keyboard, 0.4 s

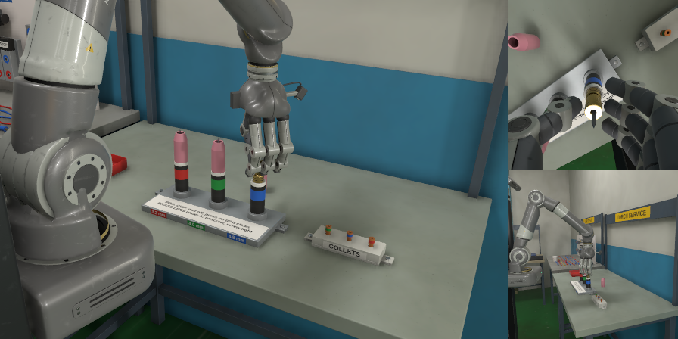R 24 420 974, 0 100 0, 41 0 -91, 28, tips 0 -27 176, 30 24 178, 0 24 179, -30 24 178. Camera 570, 1 41 91, 100 -3 0

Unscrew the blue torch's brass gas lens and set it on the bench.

> e43 x1
